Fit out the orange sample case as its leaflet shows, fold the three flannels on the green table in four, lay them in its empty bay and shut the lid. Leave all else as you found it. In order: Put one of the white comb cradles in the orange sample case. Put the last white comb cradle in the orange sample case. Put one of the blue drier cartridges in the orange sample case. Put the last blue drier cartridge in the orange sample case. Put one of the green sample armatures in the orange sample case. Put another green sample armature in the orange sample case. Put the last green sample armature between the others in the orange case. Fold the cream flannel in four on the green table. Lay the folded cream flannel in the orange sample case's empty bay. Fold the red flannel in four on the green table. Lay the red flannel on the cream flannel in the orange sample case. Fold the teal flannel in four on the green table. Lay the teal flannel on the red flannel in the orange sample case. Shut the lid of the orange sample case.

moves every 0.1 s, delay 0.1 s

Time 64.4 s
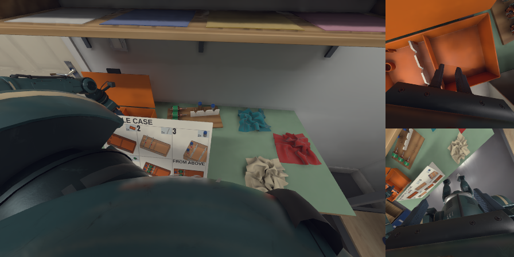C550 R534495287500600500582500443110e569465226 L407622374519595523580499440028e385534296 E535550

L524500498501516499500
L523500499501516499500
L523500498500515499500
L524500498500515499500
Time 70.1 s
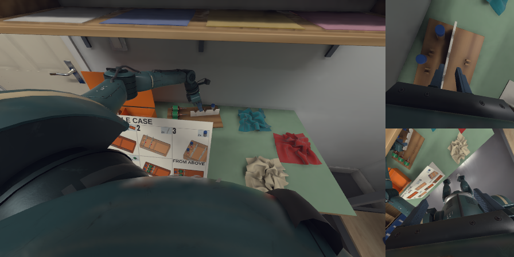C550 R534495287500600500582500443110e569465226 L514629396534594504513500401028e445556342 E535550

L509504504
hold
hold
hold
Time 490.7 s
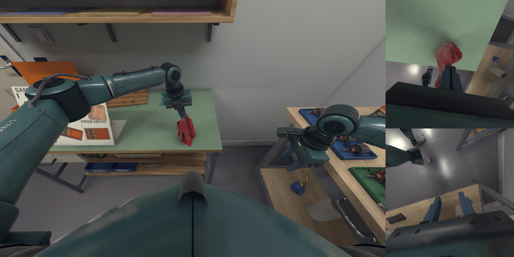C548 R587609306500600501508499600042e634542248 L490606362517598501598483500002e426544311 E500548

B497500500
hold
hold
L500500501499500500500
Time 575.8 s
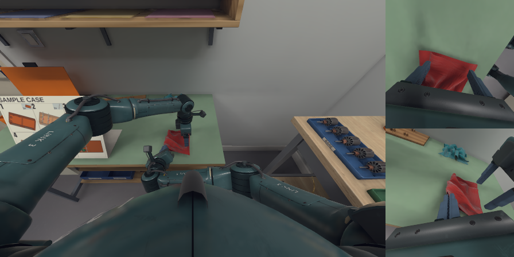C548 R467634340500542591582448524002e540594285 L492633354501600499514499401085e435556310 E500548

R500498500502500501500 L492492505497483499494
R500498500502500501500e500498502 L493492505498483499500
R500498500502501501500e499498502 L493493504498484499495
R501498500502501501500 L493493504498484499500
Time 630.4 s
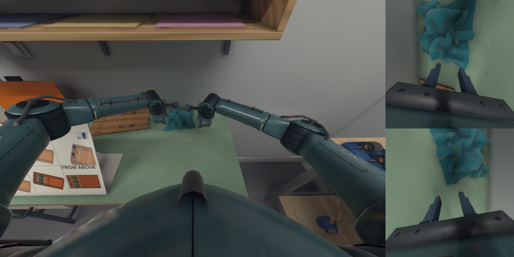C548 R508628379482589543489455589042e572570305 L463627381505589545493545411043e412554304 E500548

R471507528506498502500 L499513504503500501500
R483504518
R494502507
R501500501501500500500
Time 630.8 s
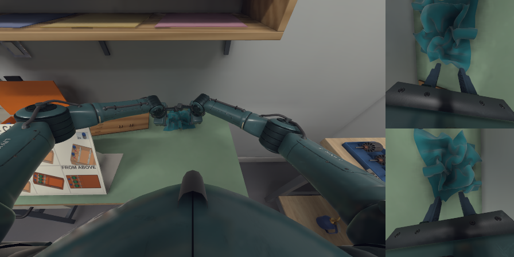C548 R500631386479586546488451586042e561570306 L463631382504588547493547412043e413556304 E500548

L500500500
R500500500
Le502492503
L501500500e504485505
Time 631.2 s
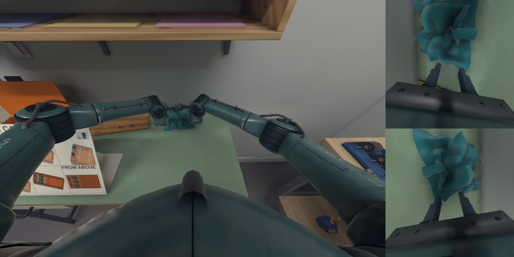C548 R500630386479586547488450586042e561570306 L463631382504588547493547412043e413556304 E500548

L501499501500501500500e505482506
Le506482506
L501499501e508480506
L501499500e507484505
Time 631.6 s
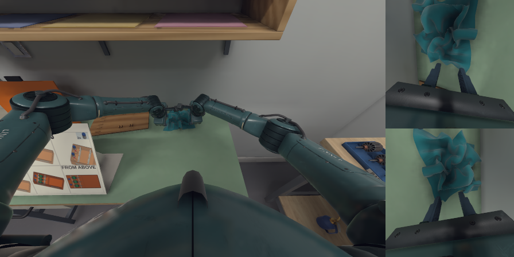C548 R500630386479586547488450586042e561570306 L463631382504588547493547412043e415550306 E500548

hold
hold
hold
hold
R501505502500499500500 L500505500500501500500
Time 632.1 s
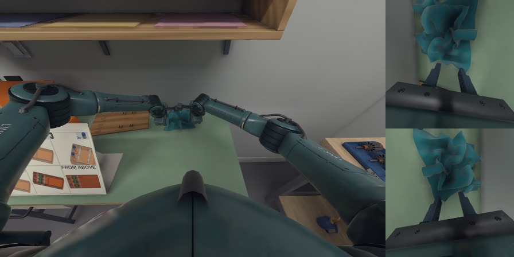C548 R500630386479586547488450586042e561570306 L463631382504588547493547412043e417545308 E500548

R500510503500499499500 L500510500500503500500
R500513503500498498500 L501513500500504500500
R499512504 L501512500500504500500
R500511504501498499500 L501512500500504500500
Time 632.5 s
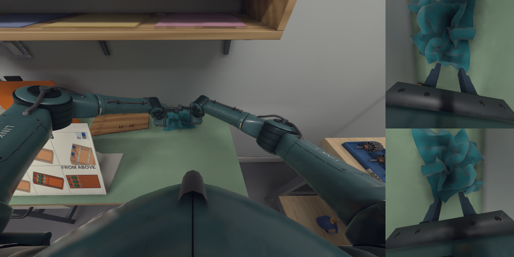C548 R500633387480586547486450586042e559571306 L463634382506588547490547412043e417548307 E500548

R500510503 L501511500500504500500
R501507502 L500507500
R500503501500500499500 L500502500
Re497495501
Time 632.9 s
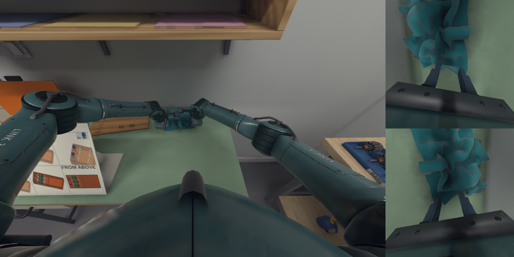C548 R500638389480586547484450585042e555572305 L463638382508588546485547413043e418550307 E500548

hold
hold
hold
hold
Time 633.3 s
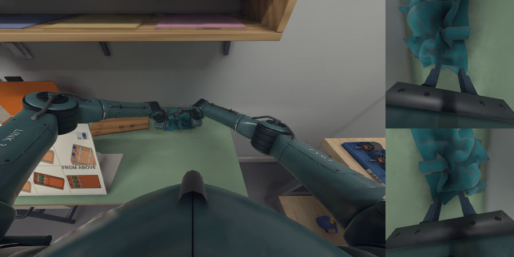C548 R500638389480586547483450585042e555571306 L463639382508588546485547413043e418551307 E500548

hold
R500500501 L501500500
hold
R500499501
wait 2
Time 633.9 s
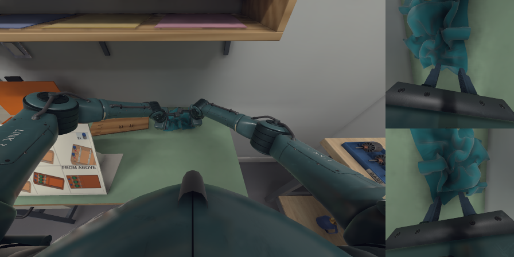C548 R500638389480586547483450585042e555571306 L463639382508588546485547413043e418551307 E500548

R500502500 L500501500
R500504500 L500503500
R500506500 L500504500
R500505500 L500504500
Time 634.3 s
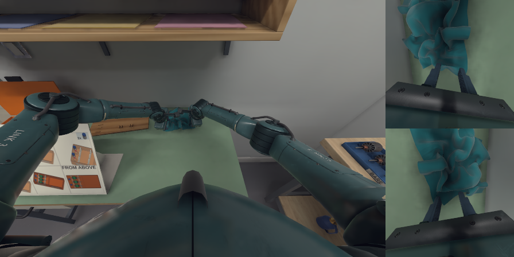C548 R500639389480586547483450585042e554571305 L463640382508588546485547413043e419551307 E500548

L500503500
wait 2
R500501500 L500501500
R500502500 L500502500
hold
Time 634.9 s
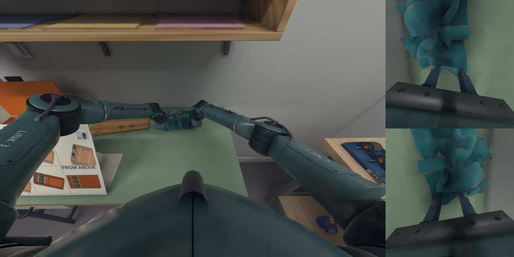C548 R500640389480586547483450585042e553572305 L463640382508588546485547413042e419552307 E500548

hold
R500502500
R500503500
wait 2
R503503495499501500500 L501502496499500500500
R507503489497502499500 L503502491498499500500
R510503486497503499500 L503503488497498501500
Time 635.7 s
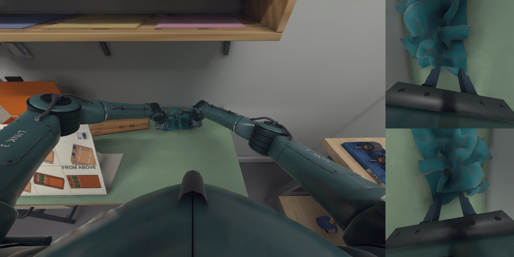C548 R500640388481586547483450585041e554572305 L463640382508588546485547413042e419552307 E500548

R511504485497503498500 L503503487497498501500
R511504485496502498500 L503503487497498500500
R511504486496502498500 L503503488497498500500
R511504486496503498500 L503503487496498500500
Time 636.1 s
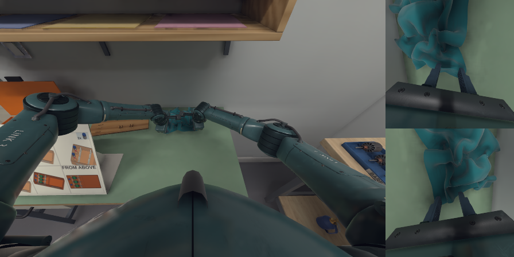C548 R504641382484589543486454588041e562573305 L465641377506590543488543411042e418551307 E500548

R511504485496503498500 L503503487
R511504485496503498500 L503503487497499500500e500496501
R511503485496503498500 L503503487496498501500
R511503485496503498500 L504503487496498501500
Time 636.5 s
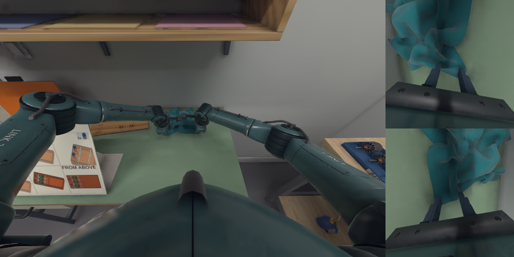C548 R508641377487591540489459590041e568574304 L466641372505592540489540409042e418549308 E500548

R511503485497502498500 L503503487497498500500
R511503485497502498500 L503503487497498500500
R510503486497502498500 L503503488496498500500
R507503492497502499500 L502502491
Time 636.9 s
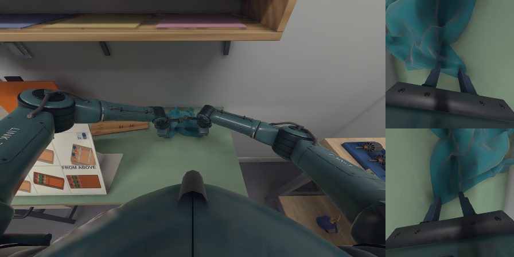C548 R511641372490592537490462592041e572574303 L467641368503593536492537407042e417549307 E500548

R504503496 L501502495
hold
hold
hold
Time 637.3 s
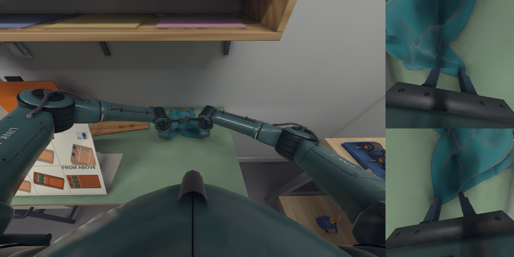C548 R513641370491593535492464593041e573574302 L467641366503594534492534406042e417549307 E500548

hold
R506503494498501499500 L501502494498500501500
R510503489496501499500 L503503490496499501500
R513504485495501498500 L505503487495499500500
R512504485495501498500 L505503487495499500500
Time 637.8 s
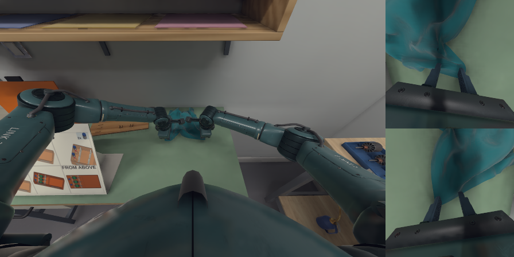C548 R515642366492594532492468594041e576574302 L468642363502595531493531405042e417549308 E500548

R512504485495502498500 L504503487496498500500
R512504486495502499500 L504503486496498500500
R513504485495502499500 L504503486495499500500
R513503485495502498500 L504503487495499500500
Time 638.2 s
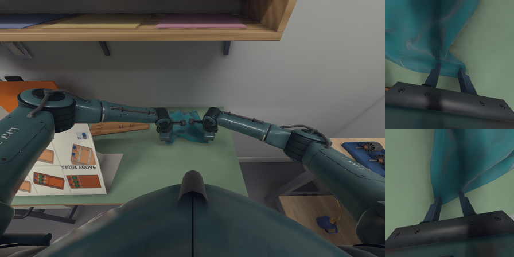C548 R519642361494596527494473596041e579575301 L470642359502597526495526404042e418549308 E500548

R512503485494501498500 L505503487495499500500
R512504485494501499500 L505503486495499500500
R512503486495502499500 L505503486495499500500
R512503485495502498500e509497498 L505503486495498500500
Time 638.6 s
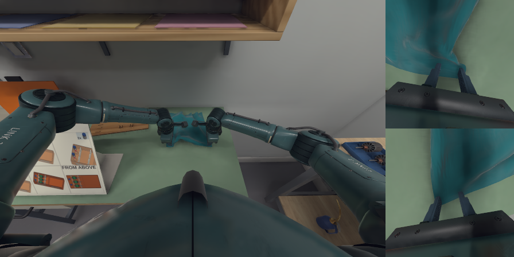C548 R523643355496598520496480598041e583575299 L471642354501598520496520402042e418549308 E500548

R512503486495501498500 L505503487495498500500
R512503486495501499500 L505503487495499500500e503499501
R512503486495502499500 L505503486495499500500e503499501
R511503485495502498500 L505503486495499500500e503500501
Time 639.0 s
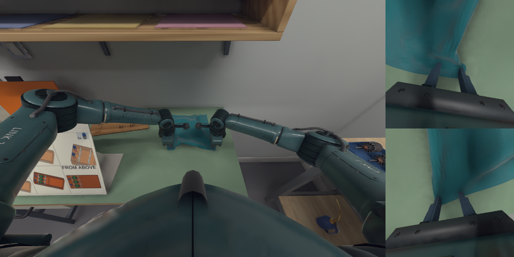C548 R528643350498599514498486599042e587574298 L473643349501599514498514401042e419549308 E500548

R512502485495501498500 L505503486495499500500
R511502486495501499500 L504503487496499500500
R507502492 L503502491497499500500
R503501497
